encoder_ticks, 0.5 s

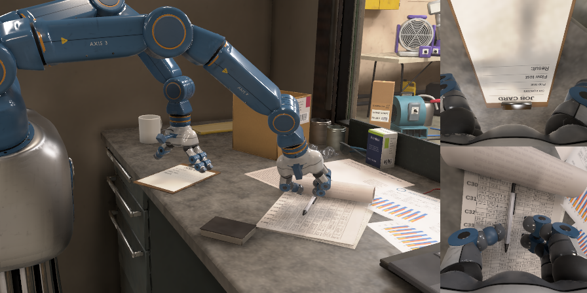R joints 0 76 -28 54 35 28 6, 709 -229 58, 43 12 -89, 71 -66 26, 21, tips 0 -22 108, 15 21 109, -15 21 109. L joints 11 63 16 92 -58 40 -13, 510 122 42, 1 -2 -100, -50 87 -2, 115, tips 0 92 100, 15 -88 106, -15 -88 106. Torso joints 252. Camera 66 -1131 464, 40 88 -27, 91 -41 1
2047,2915,1734,2660,2452,2367,2121,21,0,-22,108,15,21,109,-15,21,109,2171,2766,2226,3098,1383,2499,1900,115,0,92,100,15,-88,106,-15,-88,106,252

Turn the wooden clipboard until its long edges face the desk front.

2047,2914,1735,2662,2451,2365,2119,22,0,-23,108,15,21,109,-15,21,109,2180,2783,2233,3087,1366,2502,1906,115,0,92,100,15,-91,103,-15,-91,103,251
